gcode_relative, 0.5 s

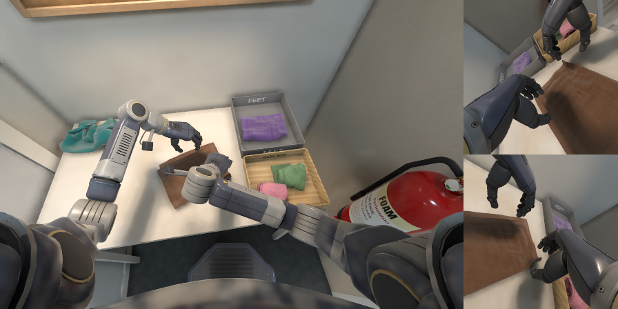R 401 60 904, 7 -1 -100, 97 -24 7, 46, tips 15 16 124, 21 78 126, 4 77 125, -13 78 122, -28 79 109. L 506 168 901, 1 -3 -100, -21 98 -4, 46, tips 15 -16 125, 21 -78 125, 4 -78 125, -12 -78 121, -27 -80 109. Base. Head 0 58. Camera 102 1 1507, 53 0 -85, 0 -100 0

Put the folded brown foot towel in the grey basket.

T1 G91 G1 X-7.8 Y26.7 Z-19.9 A0.2 B0.7 C-11.3 S46.2
T2 G91 G1 X-0.7 Y-0.1 Z-20.2 A0.0 B0.1 C0.3 S46.4
